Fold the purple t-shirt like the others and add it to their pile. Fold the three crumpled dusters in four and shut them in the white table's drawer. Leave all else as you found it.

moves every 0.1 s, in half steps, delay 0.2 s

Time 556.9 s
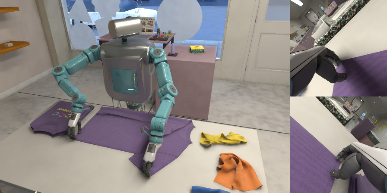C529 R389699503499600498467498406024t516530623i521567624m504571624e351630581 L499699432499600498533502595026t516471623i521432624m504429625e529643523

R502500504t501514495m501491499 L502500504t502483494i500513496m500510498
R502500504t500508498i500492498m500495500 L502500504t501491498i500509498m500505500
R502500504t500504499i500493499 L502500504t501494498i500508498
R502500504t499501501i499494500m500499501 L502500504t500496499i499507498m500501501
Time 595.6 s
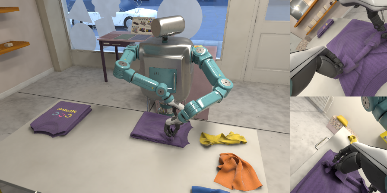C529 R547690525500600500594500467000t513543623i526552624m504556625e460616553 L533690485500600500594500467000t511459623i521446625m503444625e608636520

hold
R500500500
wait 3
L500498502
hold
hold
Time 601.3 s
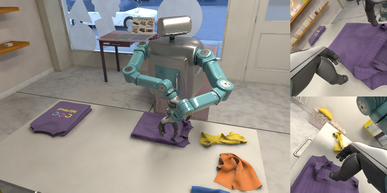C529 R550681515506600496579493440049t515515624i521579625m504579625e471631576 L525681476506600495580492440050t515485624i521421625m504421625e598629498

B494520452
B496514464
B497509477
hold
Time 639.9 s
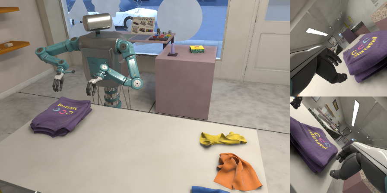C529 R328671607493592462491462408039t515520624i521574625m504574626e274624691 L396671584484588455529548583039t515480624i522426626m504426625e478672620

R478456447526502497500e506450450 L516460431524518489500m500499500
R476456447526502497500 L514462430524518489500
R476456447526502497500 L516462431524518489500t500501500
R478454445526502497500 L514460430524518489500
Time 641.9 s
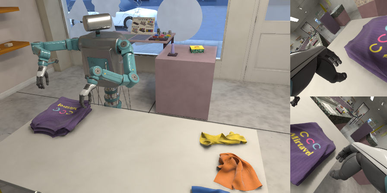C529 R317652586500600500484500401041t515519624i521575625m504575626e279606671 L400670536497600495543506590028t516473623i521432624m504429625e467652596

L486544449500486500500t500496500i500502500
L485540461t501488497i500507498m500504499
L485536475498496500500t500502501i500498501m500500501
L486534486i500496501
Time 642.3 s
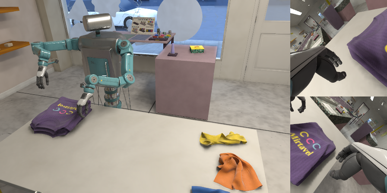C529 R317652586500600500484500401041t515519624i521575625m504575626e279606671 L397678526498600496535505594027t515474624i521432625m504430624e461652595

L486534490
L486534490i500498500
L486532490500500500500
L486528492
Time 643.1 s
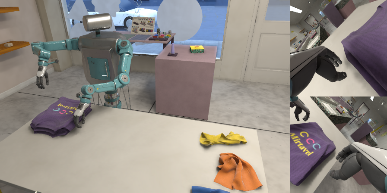C529 R317652586500600500484500401041t515519624i521575625m504575626e278606671 L391692520498600495533505594030t515475625i521431625m504431625e452652596

L484498505
L486498506
L486496504
L488496504
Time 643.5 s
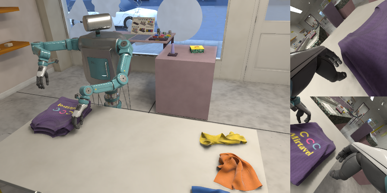C529 R317652586500600500484500401041t515519624i521575625m504575626e278606671 L388693521498600495533505594030t515475625i521431625m504431625e450652596

L488494504
L488492506
L488492506
L488492504
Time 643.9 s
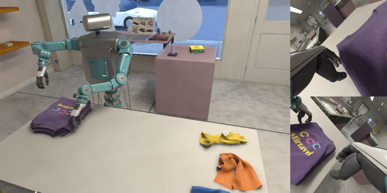C529 R317652586500600500484500401041t515519624i521575625m504575626e278606671 L385692521498600495533505594030t515475625i521431625m504431625e448652596

L488492504e494490496
L488494504e494490496
L488494504
L490492504
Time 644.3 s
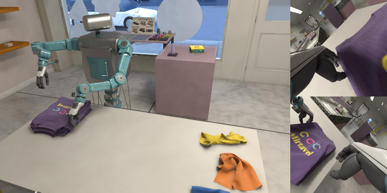C529 R317652586500600500484500401041t515519624i521575625m504575626e279606671 L382690522498600495533505594030t515475625i521431625m504431625e446650596

L496492502
L504492500
L514494496
L522494495
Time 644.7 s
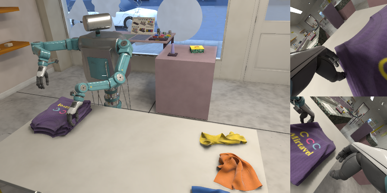C529 R317652586500600500484500401041t515519624i521575625m504575626e279606671 L381689523498600495533505594030t515475625i521431625m504431625e446650595

L526494495
L526490495
L528484499500502500500
L532472507500508500500
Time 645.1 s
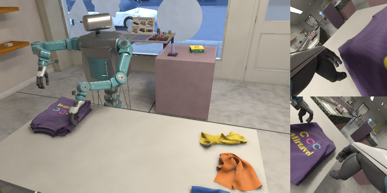C529 R317652586500600500484500401041t515519624i521575625m504575626e279606671 L385687522498600495533505594030t515475625i521431625m504431625e450650595

L533458515500514500500
L535448521500516500500
L535444523502518500500
L535442523502518500500
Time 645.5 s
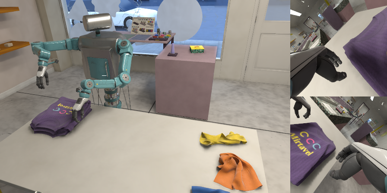C529 R317652586500600500484500401041t515519624i521575625m504575626e279606671 L391682523498600495538506592030t515475625i521431625m504431625e456651594

L535442523500518498500
L535442525500518498500
L533446523502516500500
L522466515502510500500
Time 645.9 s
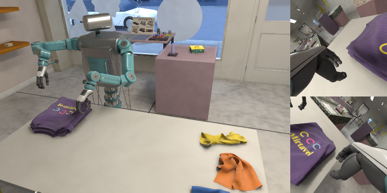C529 R317652586500600500484500401041t515519624i521575625m504575626e279606671 L399669528498600495550506587030t515475625i521431625m504431625e466649593

L508488504
hold
hold
hold
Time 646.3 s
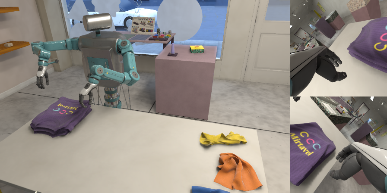C529 R317652586500600500484500401041t515519624i521575625m504575626e279606671 L404662532498600495556505582030t515475625i521431625m504431625e471647593

B500503500
B501509500
L502500500 B502515501
B503521501
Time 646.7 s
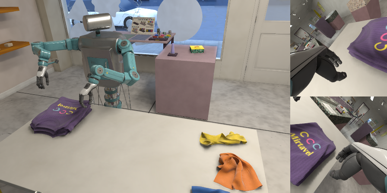C529 R317652586500600500484500401041t515519624i521575625m504575626e279606671 L404662531498600496556505582030t515475625i521431625m504431625e471647593

B504527501
B504532501
B504537501
B505542501
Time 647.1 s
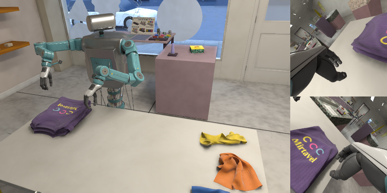C529 R327652580500600500484500401041t515519624i521575625m504575626e287606666 L414662526498600495556505583030t515475625i521431625m504431625e479647588

B506546502
B507551502
B507555502
B508558502
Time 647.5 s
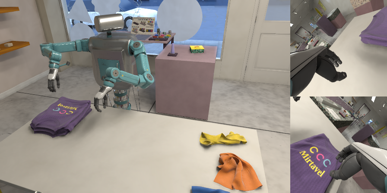C529 R347652569500600500485500401041t515519624i521575625m504575626e309606653 L435662515498600496556505583030t515475625i521431625m504431625e501647577

B508561503
B508564503
B509567502
B509569502
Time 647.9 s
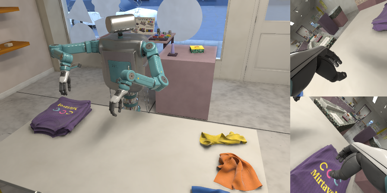C529 R369652556500600500485500401041t515519624i521575625m504575626e327606643 L457662504498600496555505583030t515475625i521431625m504431625e520647567

B509569503
B509570503
B509570502
B509570502
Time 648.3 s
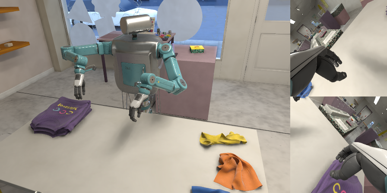C529 R401652539500600500486500401041t515519624i521575625m504575626e361606623 L490662487498600496554505584030t515475625i521431625m504431625e555647550

B509569503
B509568503
B508566502
B508564502
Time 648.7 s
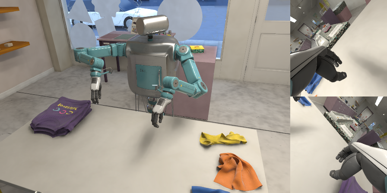C529 R430652524500600500487500401041t515519624i521575625m504575626e390606607 L519662472498600496554505584030t515475625i521431625m504431625e584647536

B508561502
B507558502
B507554502
B507550502
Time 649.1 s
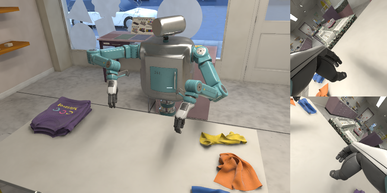C529 R453652512500600500488500401041t515519624i521575625m504575626e409606597 L542662461498600496553505585030t515475625i521431625m504431625e604647526

B506545502
B505541502
B504536501
B504531501
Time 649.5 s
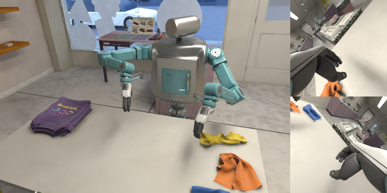C529 R476652500500600500488500401041t515519624i521575625m504575626e434606584 L565662450498600496553505585030t515475625i521431625m504431625e629647514

B504525501
B503519501
B502513501
B501508500
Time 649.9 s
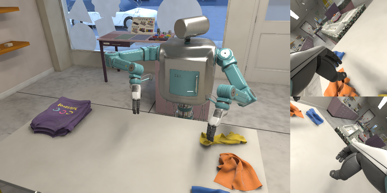C529 R487652495500600500489500401041t515519624i521575625m504575626e444606578 L576662445498600496552505585030t515475625i521431625m504431625e640647509

hold
hold
hold
hold
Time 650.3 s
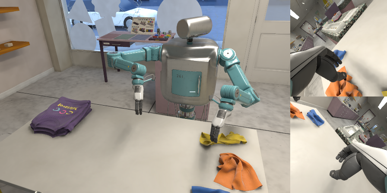C529 R488652494500600500489500401041t515519624i521575625m504575626e446606577 L578662444498600496552505585030t515475625i521431625m504431625e642647508

hold
L499516520502490500500t500501500i500499500m500499500
L501534540502480500500t500502500i500498500m500498500
L500542548502476498500
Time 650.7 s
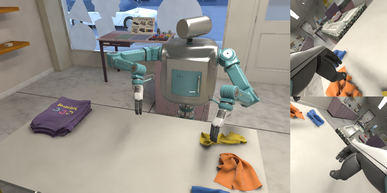C529 R488652494500600500489500401041t515519624i521575625m504575626e446606577 L578662444498600496552505586030t515475625i521431625m504430625e642647508

L500542548504476498500t500502500i500498500m500498500
L500542548504476498500t500502500
L500540548504476498500t500502500i500498500m500498500
L500538546504478500500t500502500
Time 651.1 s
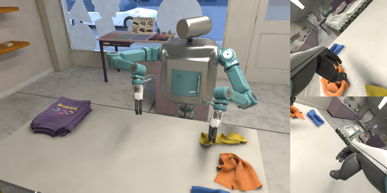C529 R488652494500600500489500401041t515519624i521575625m504575626e446606577 L578672456499600498534502594035t515478625i521428625m504428625e643655514

L501538540504478500500
L499536530502484498500
L499530522
L499526516502498500500
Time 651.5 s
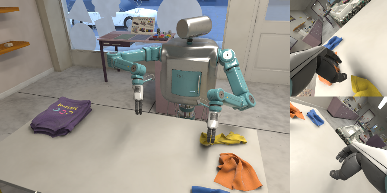C529 R488652494500600500489500401041t515519624i521575625m504575626e446606577 L578680464500600500519500598038t515479625i521427625m504427626e643661519

L502526512502498500500
L500526508500496500500
L500524508
L500514506
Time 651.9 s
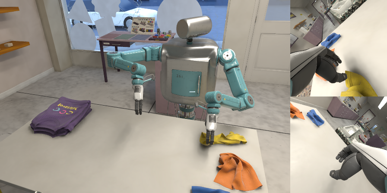C529 R488652494500600500489500401041t515519624i521575625m504575626e446606577 L578685467500600500517500598038t515479625i521427625m504427626e643663522

hold
hold
hold
L500510498
L502522498
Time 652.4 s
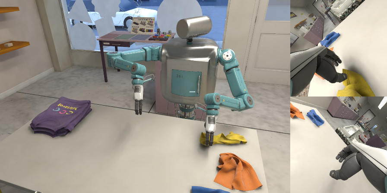C529 R488652494500600500489500401041t515519624i521575625m504575626e446606577 L578687468500600500517500599038t515479625i521427625m504427626e644664523

L500526500
L500524500
L500524498
L500524498
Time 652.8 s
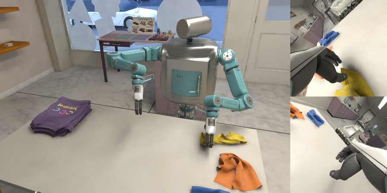C529 R488652494500600500489500401041t515519624i521575625m504575626e446606577 L578692468500600500517500599038t515479625i521427625m504427626e644665525

L500516500
hold
hold
hold
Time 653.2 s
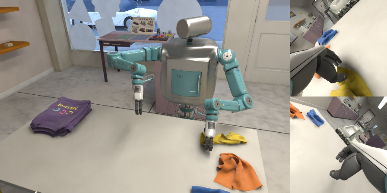C529 R488652494500600500489500401041t515519624i521575625m504575626e446606577 L578696468500600500517500599038t515479625i521427625m504427626e645666526

Lt501497500i500501500m500501500
L500498502t501491498i500505499m500503499
L502500504t500496500i500505500m500505500
L502500504t501492498i500505499m500503499
L500500504t500502501i500500501m500501501
L500500504t500498500i500503500m500505500
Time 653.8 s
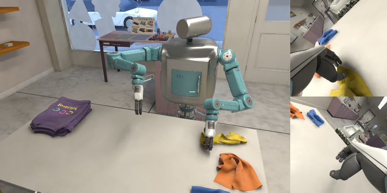C529 R488652494500600500489500401041t515519624i521575625m504575626e446606577 L578696468500600500517500599028t515474624i521431625m504430625e645666526

L500500504m500504500
L502500504t500497501i500505500m500506500
L502500504t500497500i500504500m500505500
L500500504t500497500i500504500m500505500
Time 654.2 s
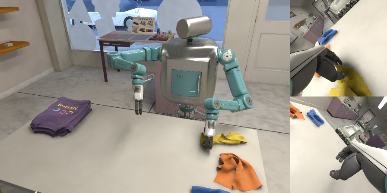C529 R488652494500600500489500401041t515519624i521575625m504575626e446606577 L578695469500600500517500599023t515472624i521434625m504434625e645667527

L500500504t500496500i500505500m500504500
L500500504i500504500m500505500
L502500504t499496500i500505500
Lt499496500i500505500m500505500
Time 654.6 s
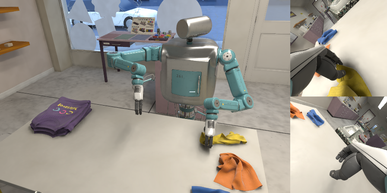C529 R488652494500600500489500401041t515519624i521575625m504575626e446606577 L579695470500600500516500599014t516468624i521439625m504440625e645667527

L500500504t500495500i500505500m500505500
L500500504t500496500i500505500m500505500
Lt500495500i500505500m500506500
Lt500495500i500505500m500506500
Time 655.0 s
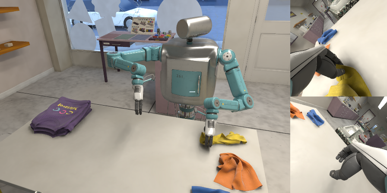C529 R488652494500600500489500401041t515519624i521575625m504575626e446606577 L579695471500600500517500599003t515463624i521445625m504446626e646667527

Lt500495500i500506499m500506500
Lt500493499i500506498
Lt500492499i500504499
Lt502480493i498513495m501507496
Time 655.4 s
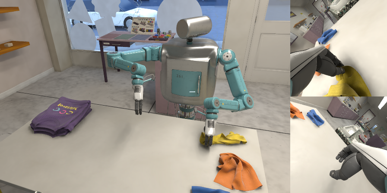C529 R488652494500600500489500401041t515519624i521575625m504575626e446606577 L579696471500600500517500599000t515462626i521449626m504451627e646667528

Lt503469485i497521490m501512493
Lt505462480i497526487m501515491
Lt505462480
hold
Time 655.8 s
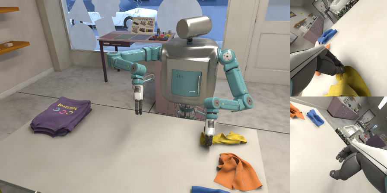C529 R488652494500600500489500401041t515519624i521575625m504575626e446606577 L579696471500600500517500599000t515460625i521451625m504452626e646667528

hold
L498500502m501513492
hold
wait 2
L500486500498500500500
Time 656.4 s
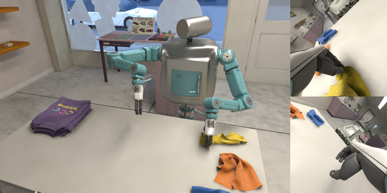C529 R488652494500600500489500401041t515519624i521575625m504575626e446606577 L579695471500600500517500599000t515460625i521451625m504452626e646667528

L498472500496500500500
L496464500496500500500e498490486
L494464500496500502500e498490486
L496464500496498502500
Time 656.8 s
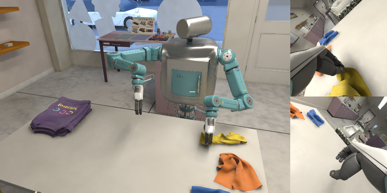C529 R488652494500600500489500401041t515519624i521575625m504575626e446606577 L578691471500600498517502599000t515460625i521452625m504452626e645666526

L494458500494500500500
L490450502492502502500
L486442502488504502500
L484436501486504504500
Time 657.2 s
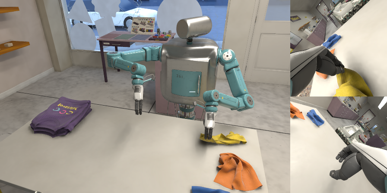C529 R488652494500600500489500401041t515519624i521575625m504575626e446606577 L577683471499600494517506598000t515460625i521452625m504453626e645665524

L484432501484504503500
L484430501484504503500
L482430501484506501500
L482432501484506501500e485476475
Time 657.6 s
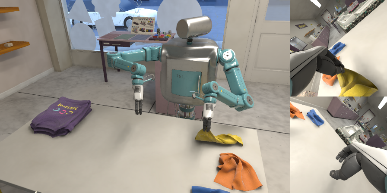C529 R488652494500600500489500401041t515519624i521575625m504575626e446606577 L574669471496598483519517597000t515460625i521452625m504453626e642662521

L482432501484504503500e485476475
L482432501486504504500
L480434499486504504500
L476434499484504503500
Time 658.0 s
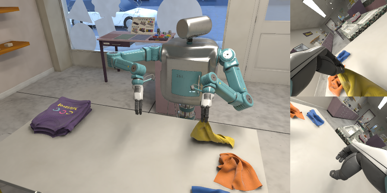C529 R488652494500600500489500401041t515519624i521575625m504575626e446606577 L569652471493595471522530593000t515460625i521452625m504453626e637657514

L472436501484504503500
L468438501486504506500
L468440499486504506500
L468440499484504505500
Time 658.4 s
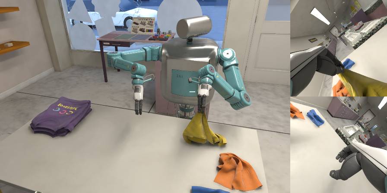C529 R488652494500600500489500401041t515519624i521575625m504575626e446606577 L563638470489591461524541588000t515460625i521452625m504453626e630652510

L468438499484504503500
L466440499486504504500e471466481
L466440499486504506500e473464481
L468440499484504505500
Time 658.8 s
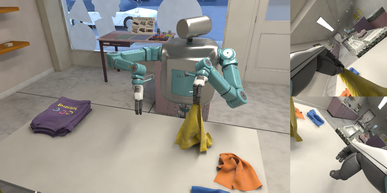C529 R488652494500600500489500401041t515519624i521575625m504575626e446606577 L557627470486587452525550583000t515460625i521452625m504453626e624647507

L468440499484504505500
L468440501484506505500
L468442501486504504500
L472446499488502504500e480458487
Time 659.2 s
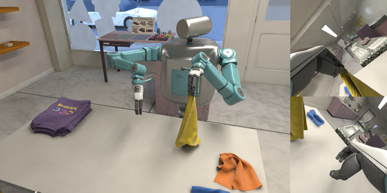C529 R488652494500600500489500401041t515519624i521575625m504575626e446606577 L549612469480579442525561575000t515460625i521452625m504453626e617639503

L474450501490502504500e489448484
L476452501492500504500e486452488
L476454501494500502500
L474454501492502502500
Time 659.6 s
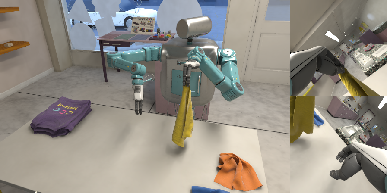C529 R488652494500600500489500401041t515519624i521575625m504575626e446606577 L544602469478574437524567570000t515460625i521452625m504453626e614631501

L476458501492500504500
L486474502
hold
hold
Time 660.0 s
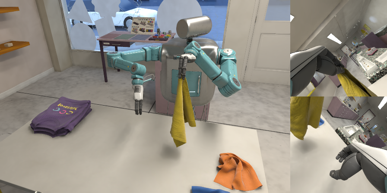C529 R488652494500600500489500401041t515519624i521575625m504575626e446606577 L538592469477571433523571567000t515460625i521452625m504453626e608623500

hold
hold
hold
hold
